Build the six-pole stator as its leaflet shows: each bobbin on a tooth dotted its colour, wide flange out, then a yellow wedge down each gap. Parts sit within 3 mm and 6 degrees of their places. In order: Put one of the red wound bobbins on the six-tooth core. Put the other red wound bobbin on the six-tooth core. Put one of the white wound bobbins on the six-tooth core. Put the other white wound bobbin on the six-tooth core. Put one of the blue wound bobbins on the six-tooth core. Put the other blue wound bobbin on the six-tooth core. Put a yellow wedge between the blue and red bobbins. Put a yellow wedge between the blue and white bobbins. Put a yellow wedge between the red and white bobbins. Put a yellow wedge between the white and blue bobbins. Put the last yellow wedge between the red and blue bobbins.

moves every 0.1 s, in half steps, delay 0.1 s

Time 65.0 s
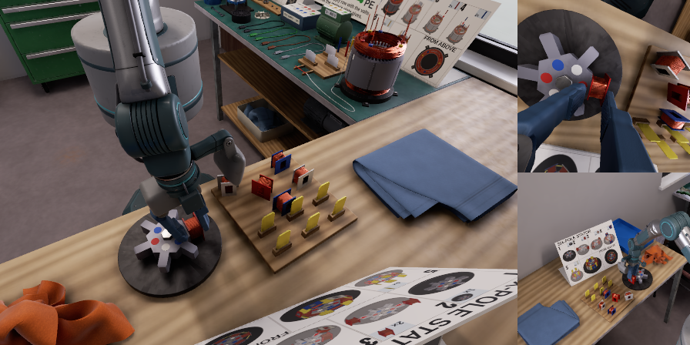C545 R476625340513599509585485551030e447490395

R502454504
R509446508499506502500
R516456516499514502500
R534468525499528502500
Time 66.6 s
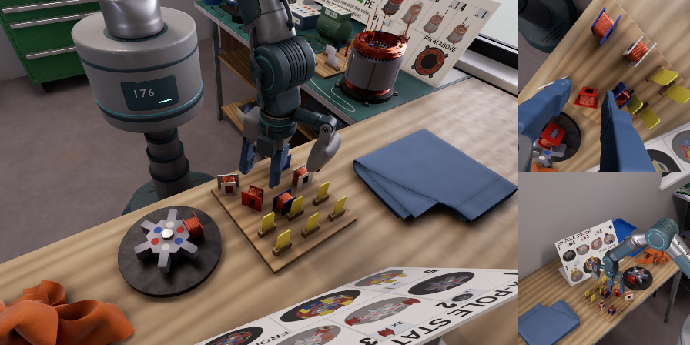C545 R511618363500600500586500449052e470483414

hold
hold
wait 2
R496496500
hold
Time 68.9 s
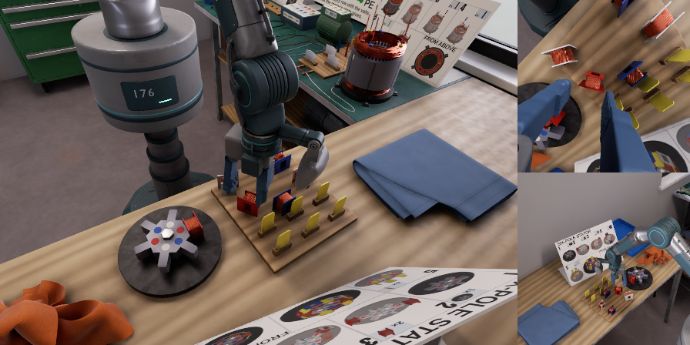C545 R503619351500600500591500459052e466486408

R501514502
R501532502
R501542502
R498538501
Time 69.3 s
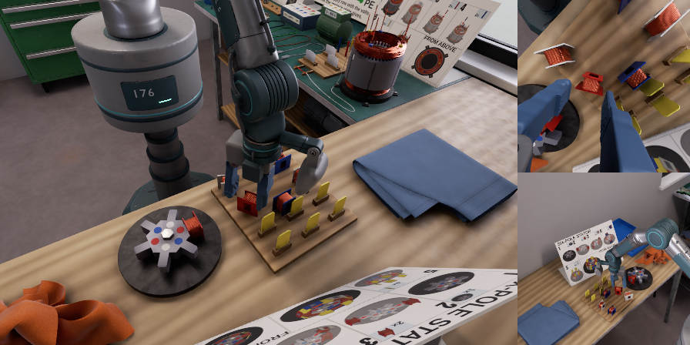C545 R504624351500600500591500459052e467489407

R498530501
R496520502
R495510502
hold
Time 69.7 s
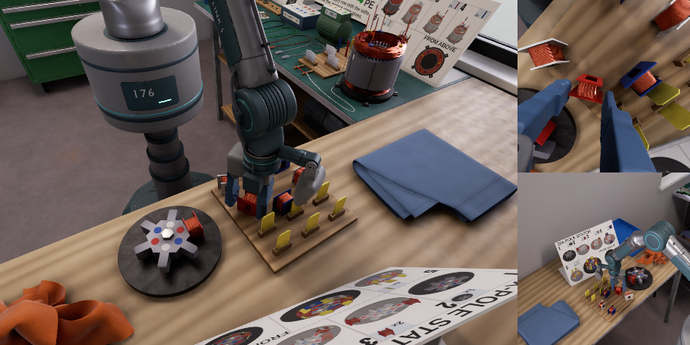C545 R504630351500600500591500459052e469493405

R495498502
hold
hold
hold
R499498503500500500488
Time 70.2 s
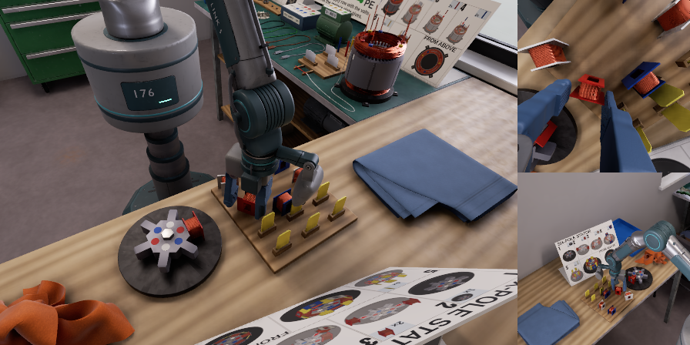C545 R503630352500600500591500459052e468493404

hold
hold
hold
hold
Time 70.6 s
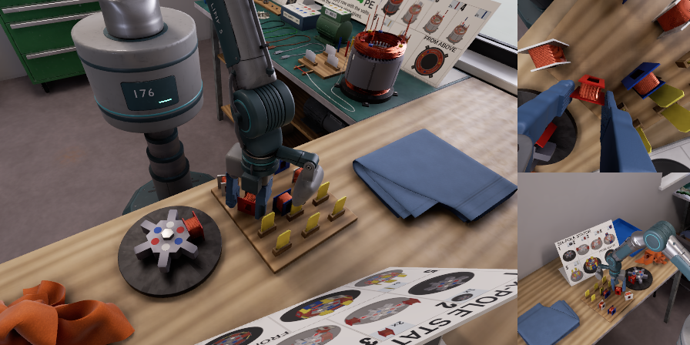C545 R503630352500600500591500459047e469493404

R498498501500500500492
hold
hold
R498468501
R498440501
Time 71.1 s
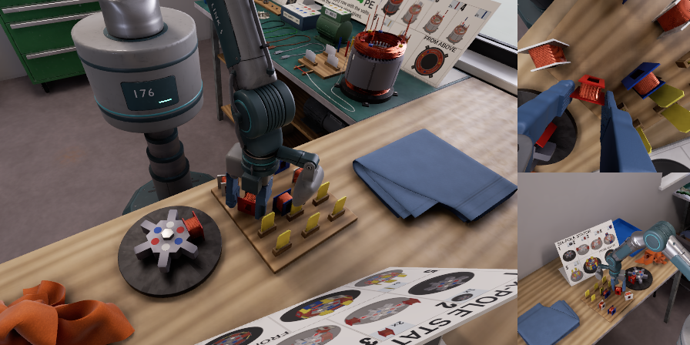C545 R503630352500600500591500459047e469493404

R498414501
R493412499500502500500
R481424491502506499500
R463446482502510499500
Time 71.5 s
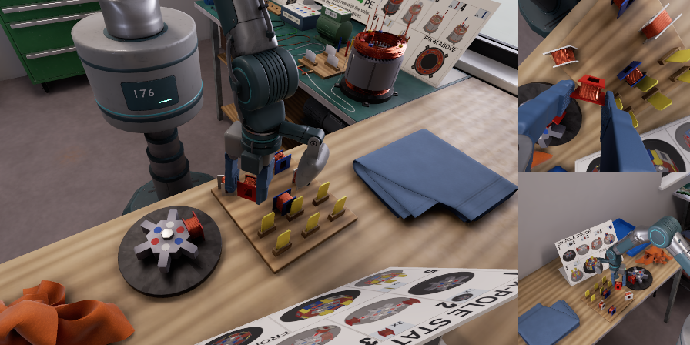C545 R503616351500600499591500459047e465484409

R437470465500516500500
R414484453501522502500
R399496443500526500500
R393500438500530500500
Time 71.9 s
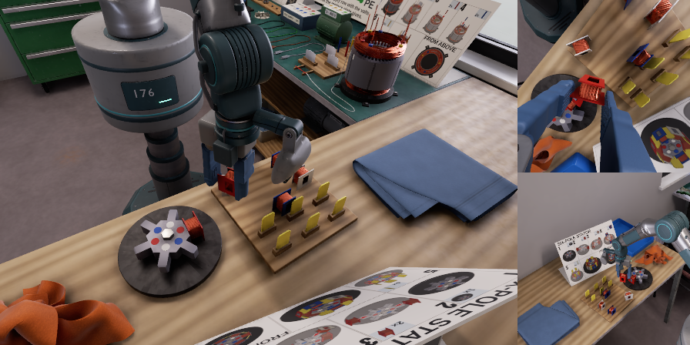C545 R492608345500600500586500449047e457480408

R390504439498534501500
R390504440498534501500
R391504440498534501500
R392504440499532501500
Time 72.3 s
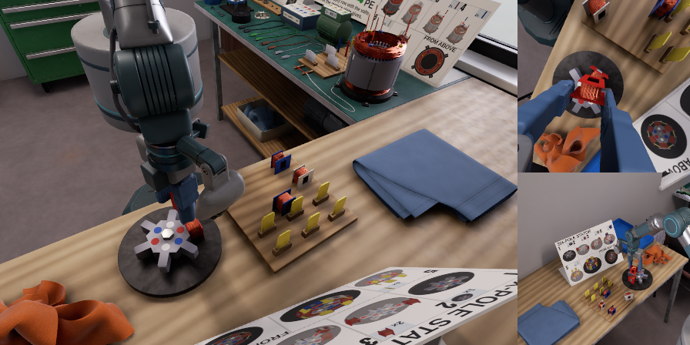C545 R469609332501600500572500430047e445482400

R397510441499528501500
R408518448499522502500
R433528463499516502500
R460538477499512502500
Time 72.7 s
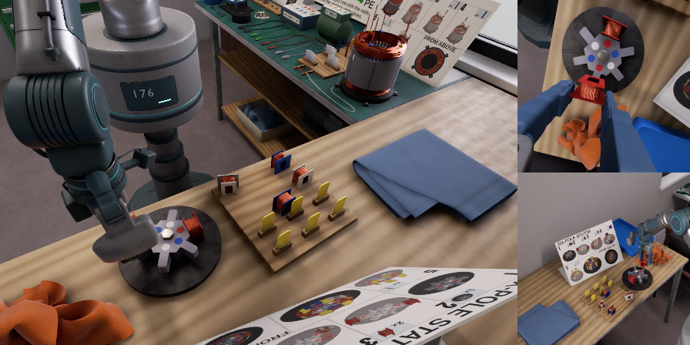C545 R448612320501600500556500417047e434488393

R484552492
R497560498
R502550504
R502532504
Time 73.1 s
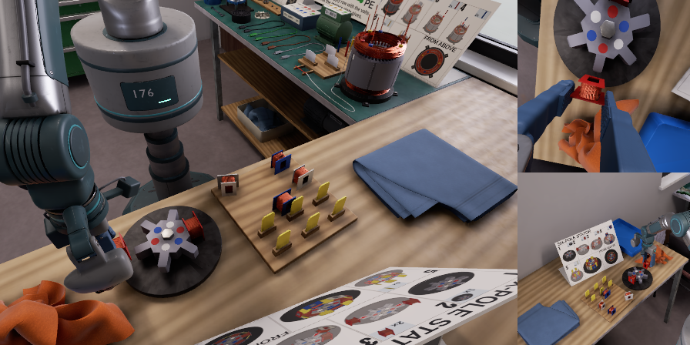C545 R442623316500600500552500414047e432496388

R501514503
R501504503
R502498501
hold
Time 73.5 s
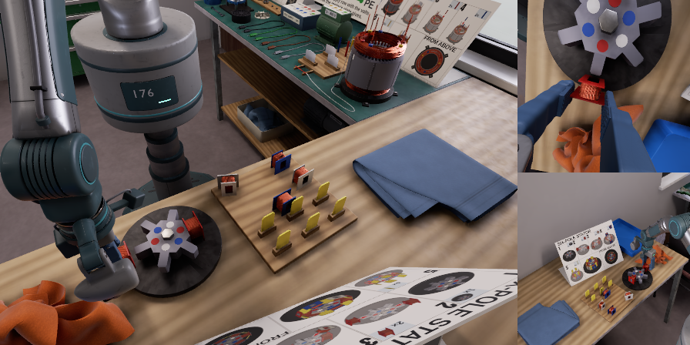C545 R442628316500600500552500414047e432499387

hold
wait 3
R502496504
hold
hold
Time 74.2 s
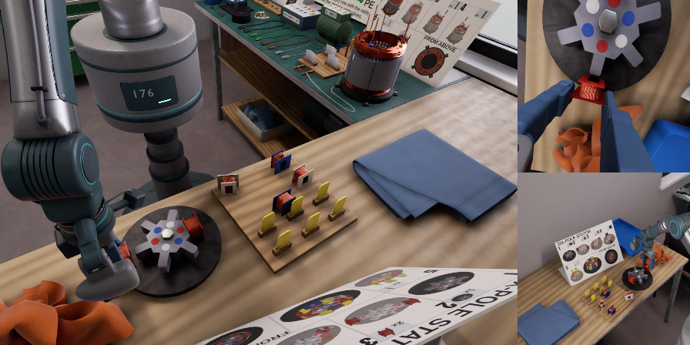C545 R442628316500600500552500414047e432499387

hold
R501498503
R502502504
R504506505
R508504507
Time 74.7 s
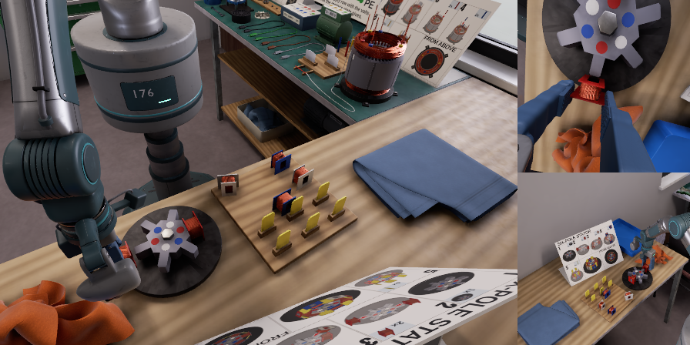C545 R443628317500600500552500414047e433499387

R508502510
R511498509
R511498509
R511498509
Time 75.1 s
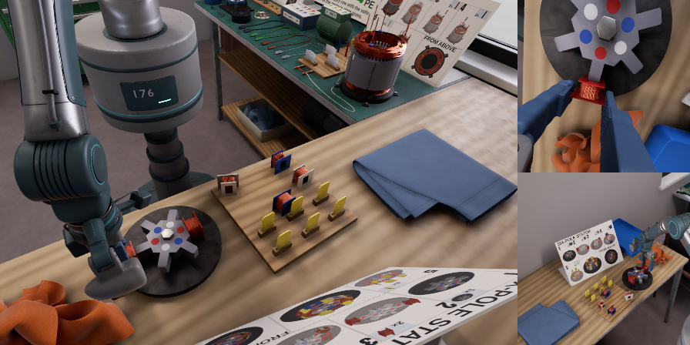C545 R444630318500600500552500414047e434499387

R511496509
R511496509
R511496509
R509496508
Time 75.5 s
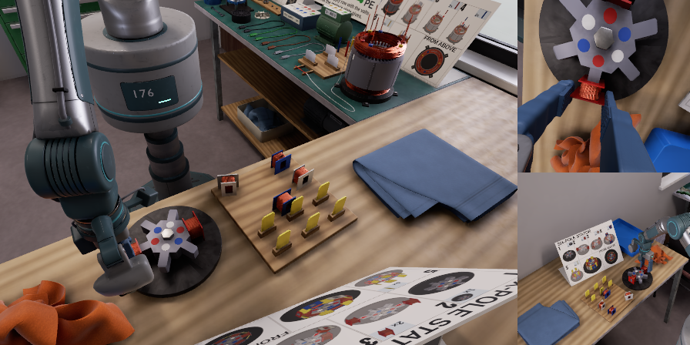C545 R447630319500600500552500414047e435498388

R509496508
R509496508
R511498509
R509498508
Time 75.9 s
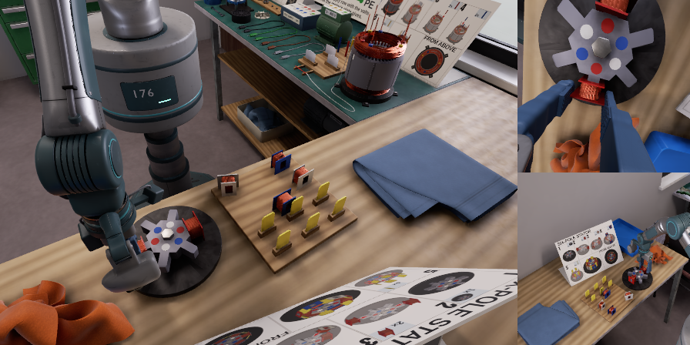C545 R449629320500600500552500414047e436498388

R509496508
R508496507
R506496506
hold
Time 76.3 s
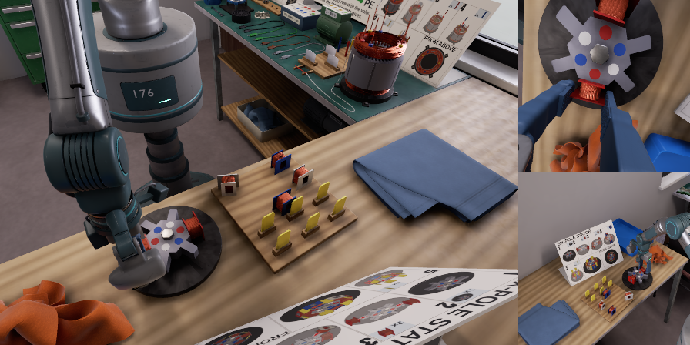C545 R450630321500600499552500414047e437497389

hold
R504496505
hold
hold
R502498504
R501498503
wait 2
R501498503500500500510
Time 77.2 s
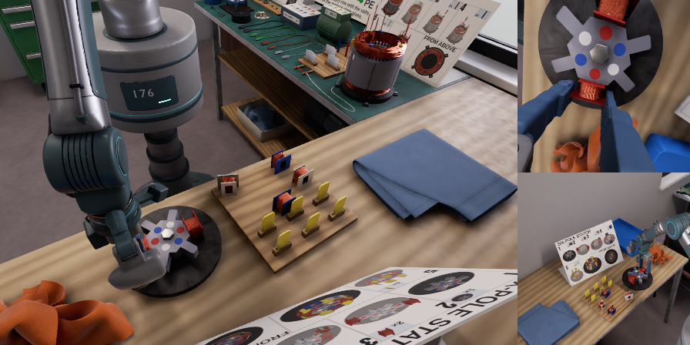C545 R450630321500600500552500414047e437498388

R501498503500500500505
hold
hold
hold
hold
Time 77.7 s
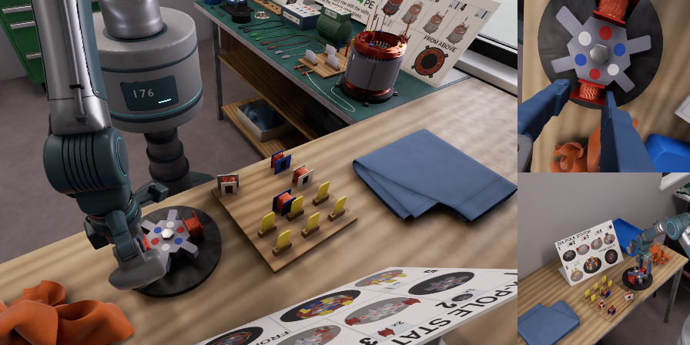C545 R450630321500600500552500414052e437498388

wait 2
R502474501500500500479
R502450501
R504436505499498502500
R508432510499492502500
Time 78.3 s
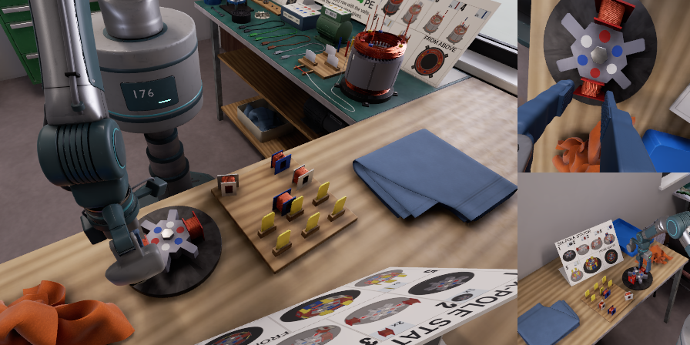C545 R450626321500600500552500414048e437495390

R518432525498472499500
R527462543501452498500
R539476556500430497500
R546484566497414497500
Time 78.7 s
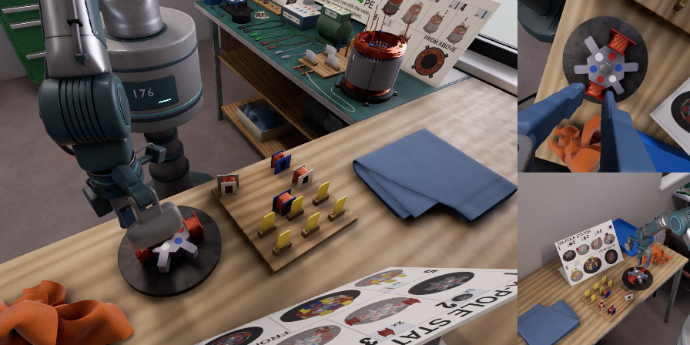C545 R454614327501600499571499430031e438486396

R548492572497402497500
R546496570500394496500
R544498567502392495500
R542498564501392496500
